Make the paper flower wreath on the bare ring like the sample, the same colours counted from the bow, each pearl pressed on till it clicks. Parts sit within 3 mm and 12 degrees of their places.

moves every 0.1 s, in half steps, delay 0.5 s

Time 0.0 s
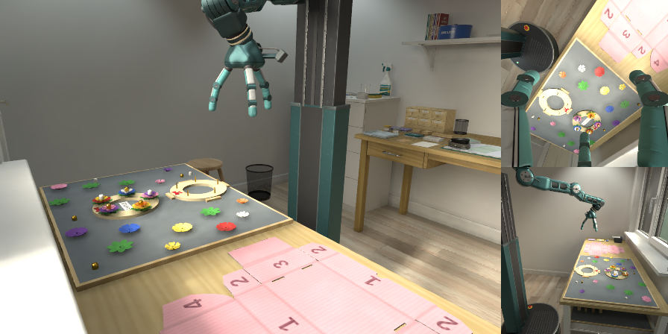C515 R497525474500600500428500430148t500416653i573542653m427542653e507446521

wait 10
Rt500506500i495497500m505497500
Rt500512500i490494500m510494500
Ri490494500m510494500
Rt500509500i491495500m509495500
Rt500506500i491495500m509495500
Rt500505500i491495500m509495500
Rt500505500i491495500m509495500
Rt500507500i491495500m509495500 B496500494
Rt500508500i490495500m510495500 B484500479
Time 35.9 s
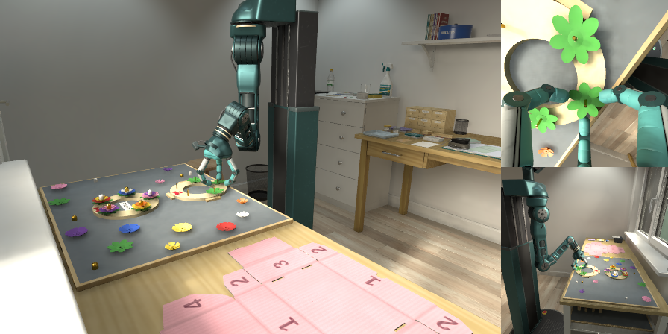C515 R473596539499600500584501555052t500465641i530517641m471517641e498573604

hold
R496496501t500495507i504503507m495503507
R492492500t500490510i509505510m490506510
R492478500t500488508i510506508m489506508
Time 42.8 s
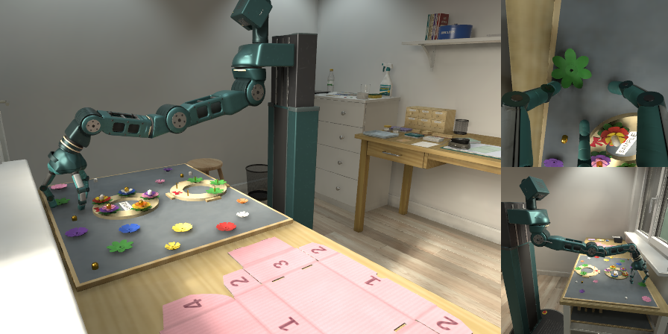C515 R370596497500600499594501534084t500450652i543525652m457525652e435543547

R496502532
R496502532
R496500532
R497500530
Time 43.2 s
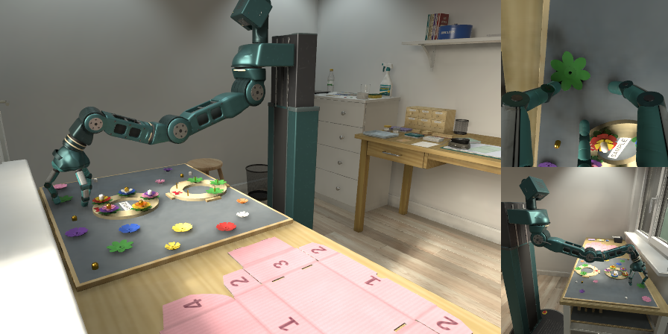C515 R369596503500600499594501534084t500450652i543525652m457525652e435552551

R499500531
R499500531
R497500529
R499500516
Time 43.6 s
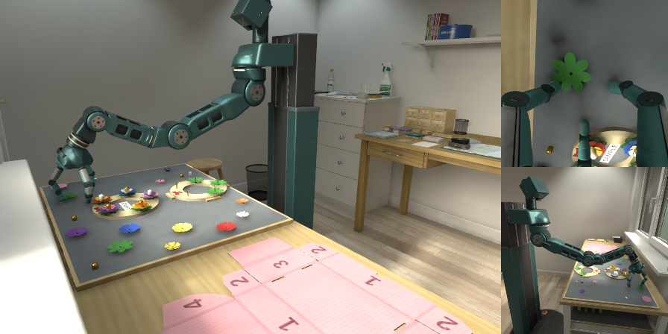C515 R368596510500600499594501534084t500450652i543525652m457525652e435558555

R500498506
R501490498
R500480494
R499482496
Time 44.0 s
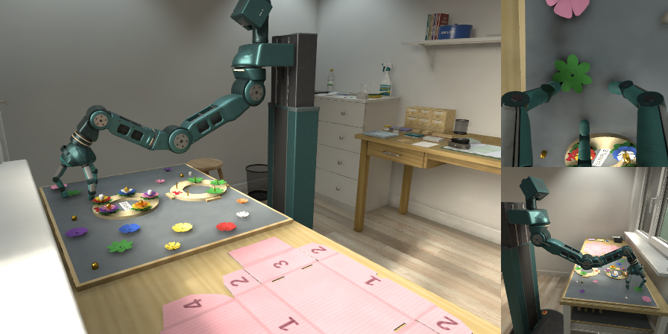C515 R368596517500600499594501534084t500450652i543525652m457525652e435562558

R501492498
hold
hold
R495496503500506500500t500506500i495497500m505497500
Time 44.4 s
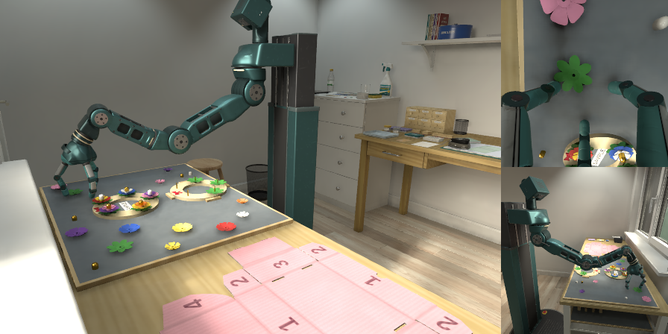C515 R368595518500600499594500534084t500450652i543525652m457525652e435563559

R489492503500512500500t500511494i490494493m510494493
R482490505500518500500t500512491i490494491m510494491
R479490506500522500500t500507496i496498500m504498500
R475490507500528500500t500503498i498499499m502499499
R472492508500530500500t500502497i498499496m502499496
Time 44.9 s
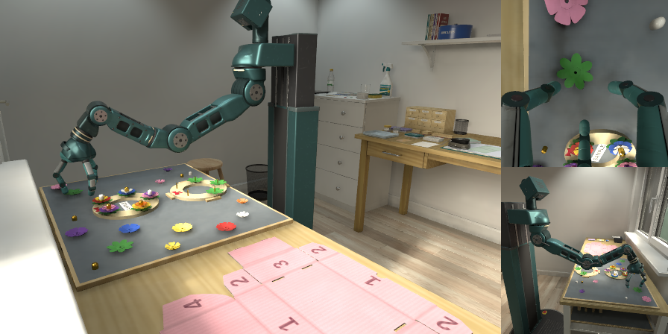C515 R368593517500600499594500534084t500450652i543525652m457525652e434562559

R472496510500532500500t500501500i497498497m503498497
R472498508500530500500
R477498505502526501500t500499500i500500498m500500498
R484498503502518501500t500500499i499499499m501499499
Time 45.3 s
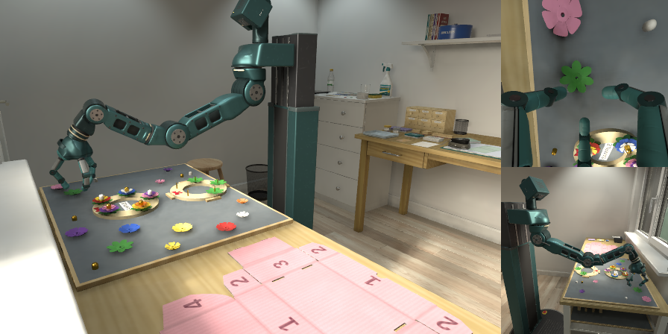C515 R365591518500600499597500523061t500462645i534519646m466519646e432558558

R493500502t500500499
Rt500500498i500500498m500500498
R500500500500500500500t500501499i499499499m501499499
R500500500
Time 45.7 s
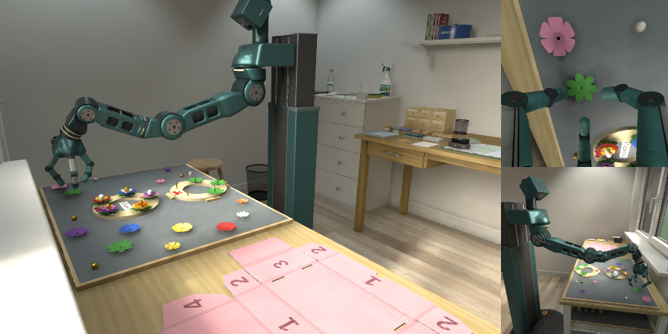C515 R359590520500600499600500501057t500463646i532518645m468518645e429549557

Rt500500499i501501499m499501499
R500504500m499501500
R500516500
R500530500
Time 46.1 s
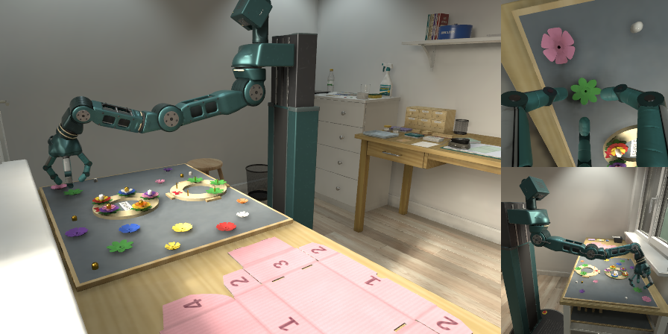C515 R357590520500600500600500493055t500463644i531518643m469518643e428543556

R500532500
R498526499
R498520499
R500514500
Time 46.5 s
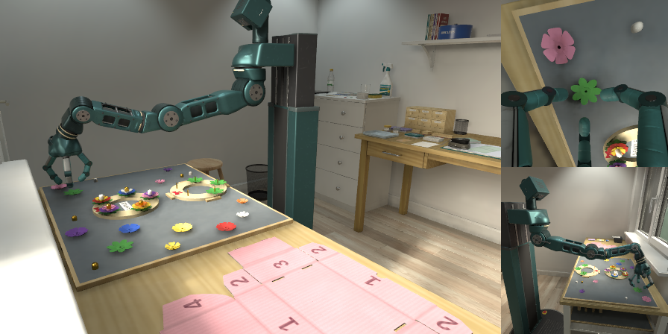C515 R357590520500600500600500493055t500464643i531518642m469518642e428543556

R500508500
hold
hold
hold
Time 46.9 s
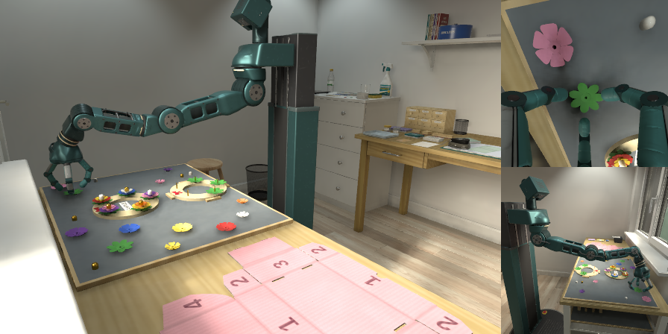C515 R357596520501600500600499493056t500463642i532518642m469518642e429545556

R500502500t500505495i495497495m504498494
R500506500t500505494
Rm504498495
Ri496498498m499500500
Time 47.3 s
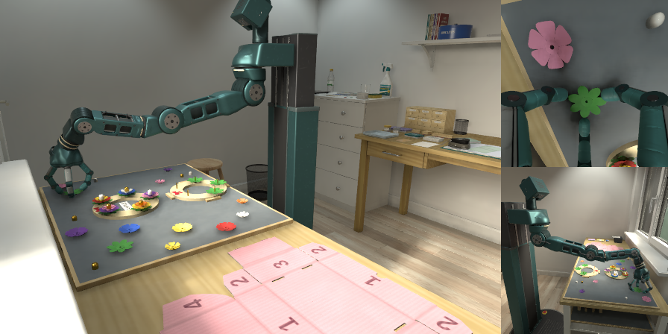C515 R357598520500600500600500493056t500463642i532518642m469518642e429545556

R502502501t500497504i499500500m501500500
Rm501499500
R500500500t500499503i499499499m503498498
Rt500502499i498499499
R500498500t500503497m503498499
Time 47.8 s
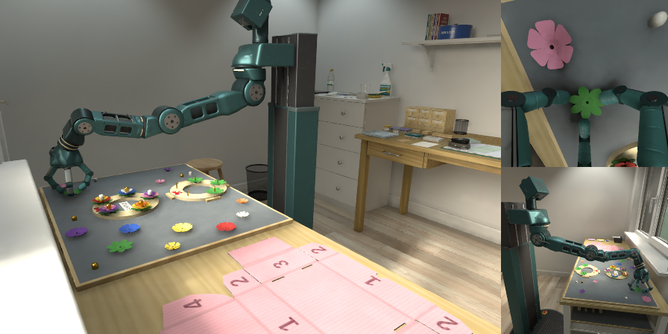C515 R357599520500600500600500493047t500468637i528516637m472516637e429545556

R500496500
R500492500
R500488500
R500490500
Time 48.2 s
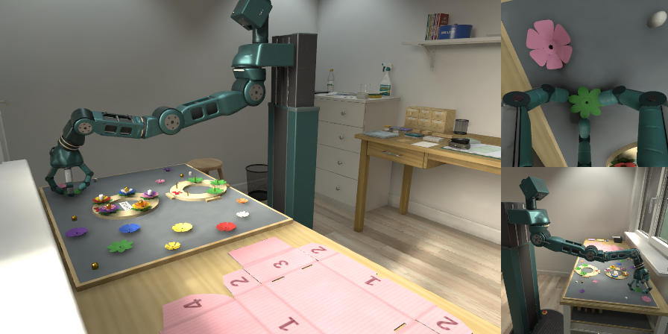C515 R357599520500600500600500493048t500465641i527515637m473516637e429546556

hold
Ri497499499
Rm502499499
hold
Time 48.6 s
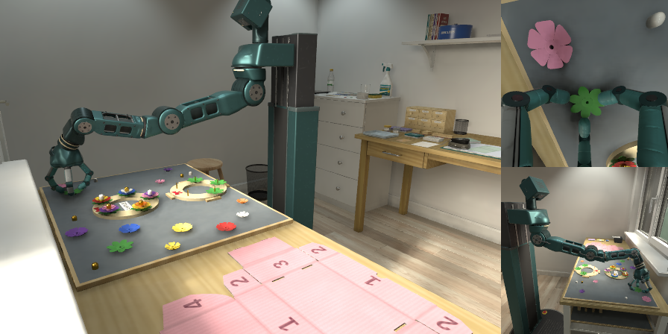C515 R357598520500600500600500493046t500468638i527515637m473515637e429545556

R500492500t500501499e500494500
R500478500e500480500
R500462500e500468500
R500454500e500462500
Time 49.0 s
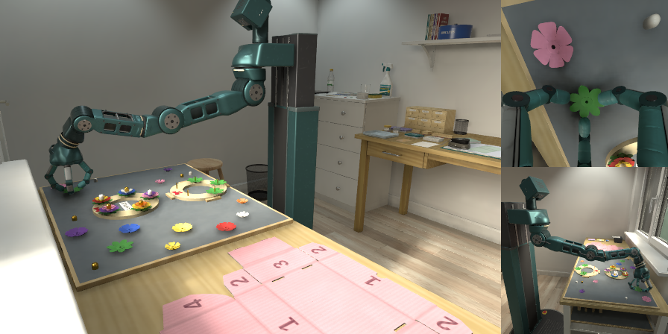C515 R357597520500600500600500493045t500468638i527515637m474515637e429545556

R500456500e500464500
R500466500e500468500
R500470500e502468501
R500466500e502464501
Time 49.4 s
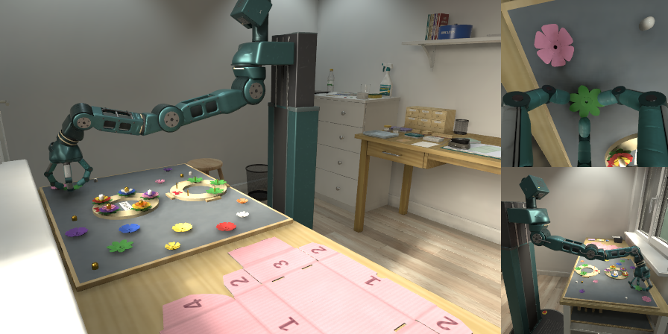C515 R357594520500600500600500493045t500468637i526515637m474515636e429543556

R500464500e500462500
R500464500e500464500
R500466500e500468500
R500468500e502470501
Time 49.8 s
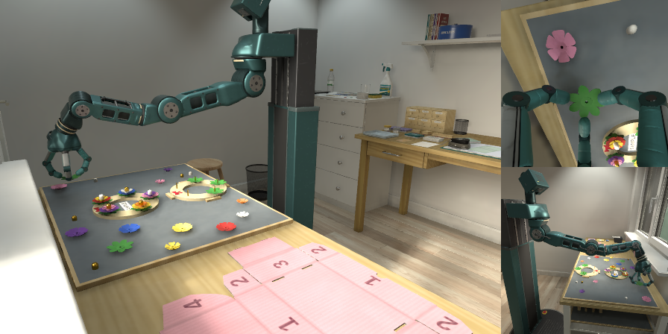C515 R357586520500600500600500493045t500468637i526515637m474515636e429536556

R500468500e502468501
R500468500e502466501
R500466500e502464501
R500466500e502464501
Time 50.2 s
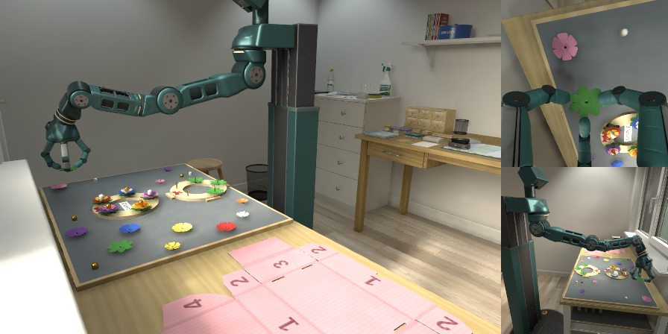C515 R357578520500600500600500493045t500468637i526515637m474515636e429528556

R500474500e502466501
R500488500e504478501
hold
hold
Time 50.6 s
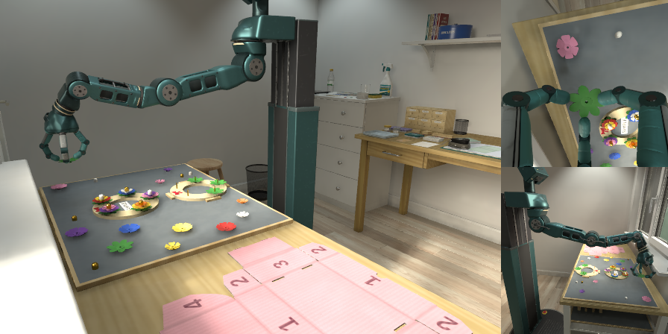C515 R357571520500600500600500493045t500468637i526515637m474515636e429522556

R500500500
hold
R504500501
R520504502
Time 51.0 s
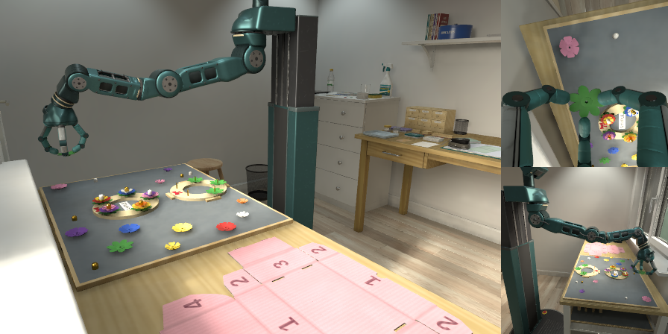C515 R357567520500600500600500493045t500468637i526515637m474515636e429515556

R543510503500496500500
R570518505500494500500
R587520508500492500500
R600522510500490500500
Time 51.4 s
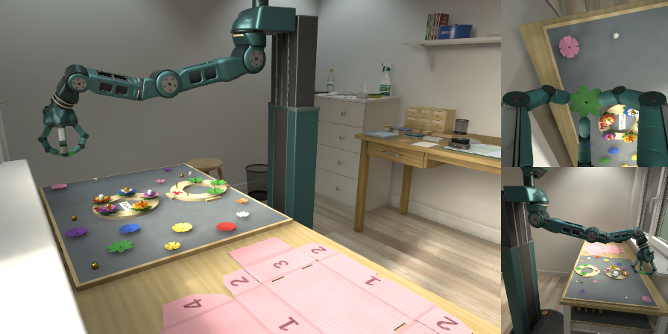C515 R357567520500600500600500493045t500468637i526515637m474515636e429515556

R607524513500488500500
R612528512501488498500
R614528510501490498500
R615528509501490498500
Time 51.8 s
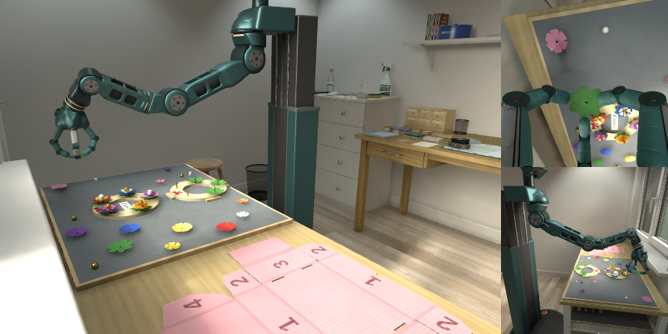C515 R367570521500600500600500496045t500468637i526515637m474515636e434530557

R614528510501488498500
R614528510503488499500
R612528510503488499500
R612528510501490498500
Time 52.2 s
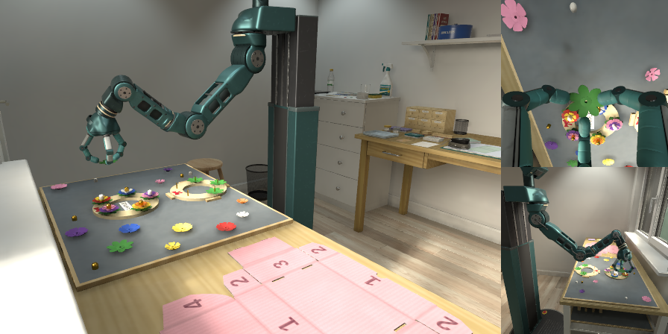C515 R390575524499600499600501504045t500467637i526515637m475515636e448551561

R612528510501490498500
R598524508501490498500
R577518507501492498500
R547512504
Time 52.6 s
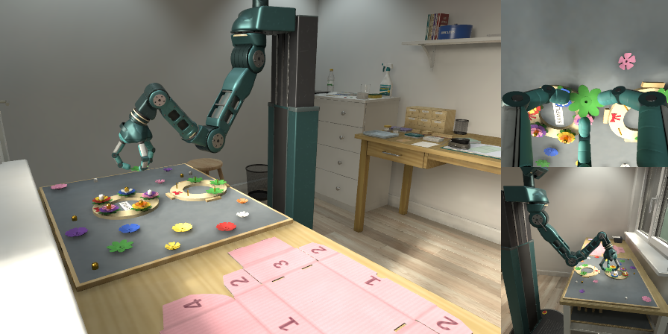C515 R414581526499600500599501512045t500467637i526515637m475515636e463564566

hold
hold
hold
R500500500500498500500
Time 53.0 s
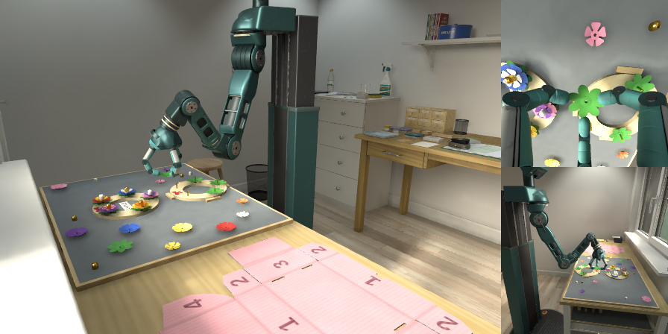C515 R435586528499600500598501519045t500467637i526515637m475515636e478572572

R500502500
R502512501
R501522503499502502500
R501524503
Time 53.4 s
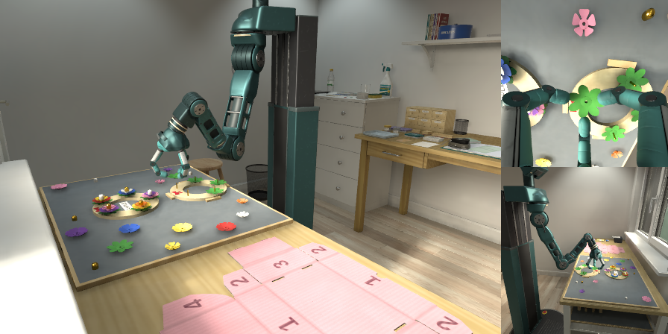C515 R439587528500600500598500520045t500467637i526515637m475515636e481574574

R500520500
R501518498
R500518500
R500520500
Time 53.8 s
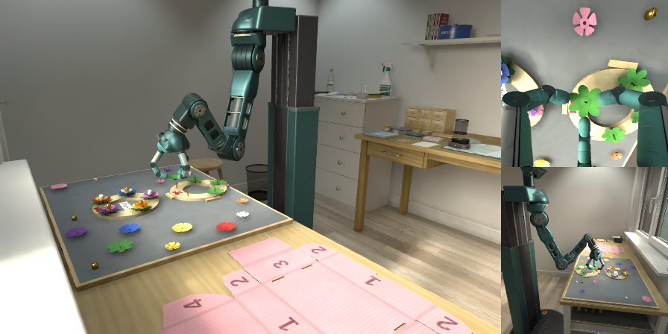C515 R440589528500600500598500520045t500467637i526515637m475515636e481574575

R500518500
hold
hold
R500500500
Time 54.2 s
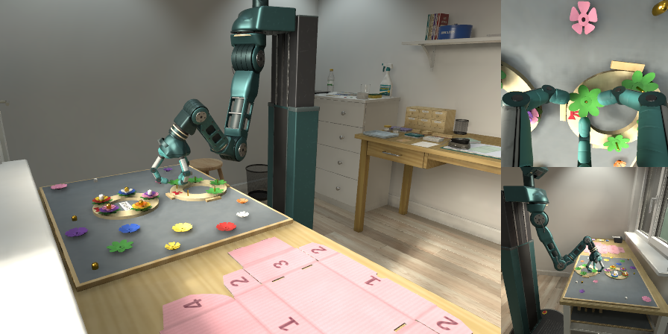C515 R440593528499600500598501520045t500467637i526515637m475515636e483575578

hold
hold
Rt500501501i500500501m499500502
Rt500498504i503502504m496502505
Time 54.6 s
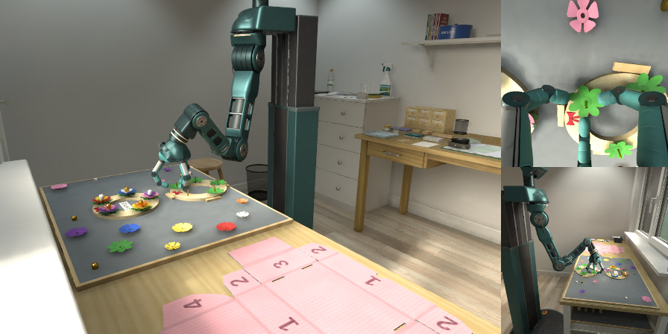C515 R440596528499600500598501520045t500467637i526515637m475515636e484576579

Rt500497504i506503505m493504506
Ri506503505m494504505
Rt500497502i505503504
Rt500499500
Ri500500501
hold
Rt500499501i499500500
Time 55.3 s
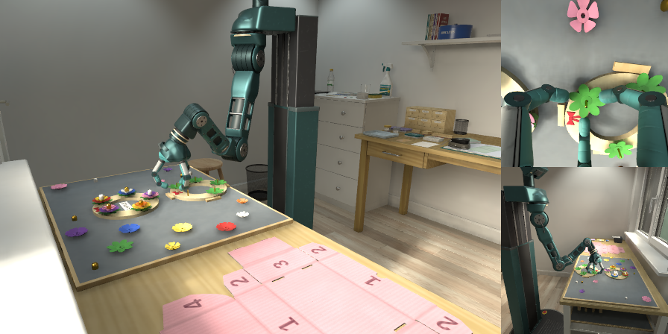C515 R440596528499600500598501520052t500465641i530517641m470517641e484576579

hold
Ri500500499
Rt500500501
Rt500498504i503502504m497502504
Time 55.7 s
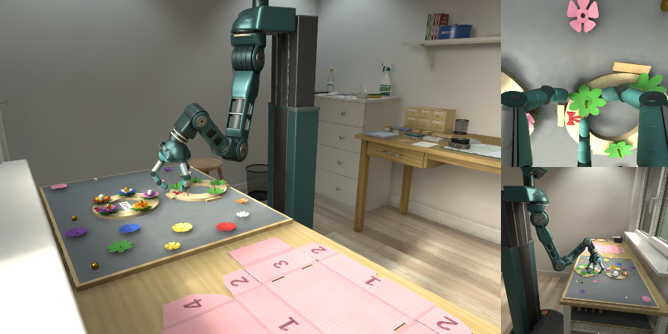C515 R440596528499600500598501520057t500464641i532519643m468519643e484576579

R498496499t500492510i508505510m492504510
R496490499t500487509i513507510m489506509
R496478501t500483506i520511508m480511508
R489470503t500486501i522513503m479512503
R463468503t500491500i513507500m489507500
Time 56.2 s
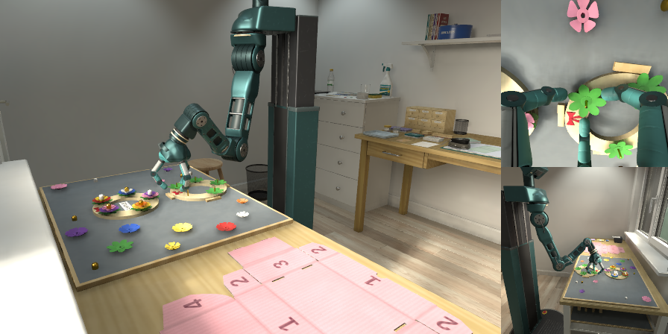C515 R440596528499600500598501520057t500463643i532519643m468519643e484576579

R435474507500502500500i502501499m498501499
R408484511500504500500i496498499m503498499
R395492513500504500500
R391496512500504500500
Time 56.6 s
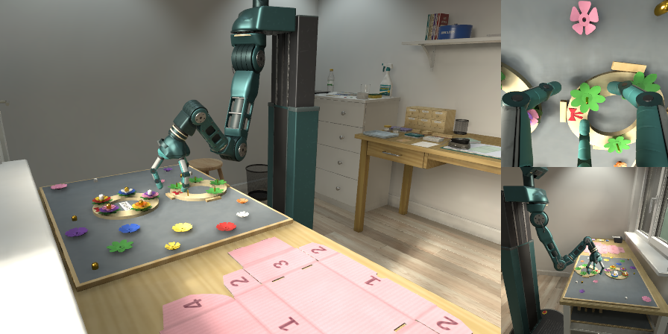C515 R439593528499600500598501520090t500448653i546527653m454527653e483575578

R390494512500504500500
R391488512499504502500
R393482513499504502500
R393478513499504502500
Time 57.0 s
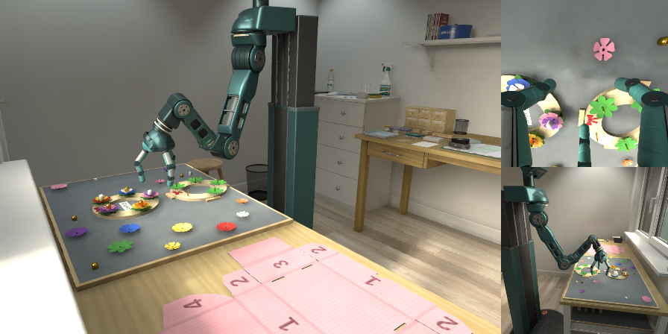C515 R424588530500600500598501518102t500442652i552530653m448530653e475572574

R393474513
R394474511499504502500
R394474511500504500500
R396474511500504500500
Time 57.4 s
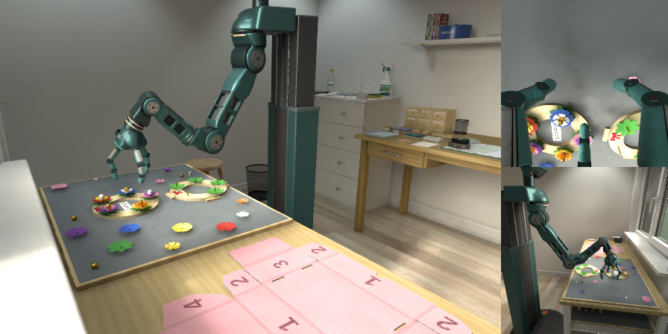C515 R401586533500600500599500515101t500442652i551529652m449530652e462566572

R393474513499504502500
R393474513499504502500
R400476511499504502500
R420480507
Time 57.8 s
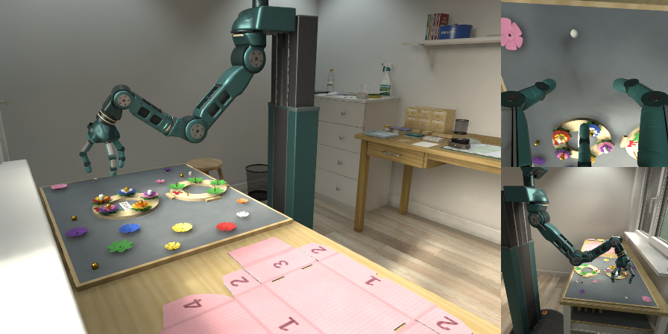C515 R379581535500600500599500513101t500442652i551529652m449530652e447556570

R444486504499502502500
R470492501
hold
hold
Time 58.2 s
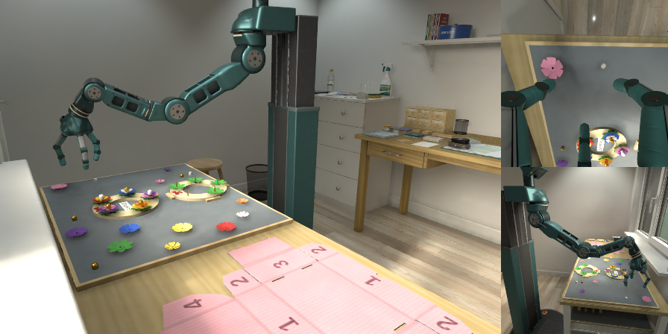C515 R357576538501600500599499510101t500442652i551529652m449530652e432539569

hold
hold
hold
R500506500
